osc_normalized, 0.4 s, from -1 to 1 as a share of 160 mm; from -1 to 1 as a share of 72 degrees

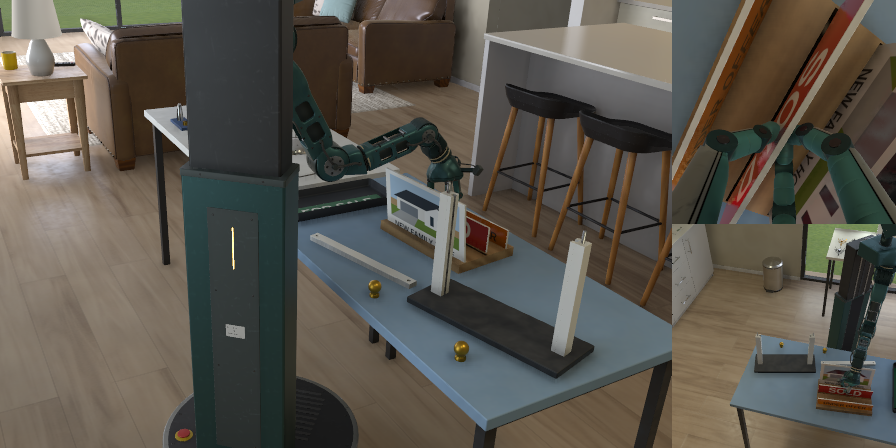R 337 -416 89, -13 -14 -98, -75 66 0, 0, tips 0 -13 153, 5 3 151, -6 3 150. Base. Camera -1541 -537 890, 89 20 -41, 24 -97 3

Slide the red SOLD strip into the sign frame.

[-0.276, -0.168, 0.395, -0.002, -0.001, 0.019, 0.46, 0.000, 0.000, 0.000, 0.000, 0.000, 0.000, 0.000, 0.000, 0.000, 0.000, 0.000, 0.000]
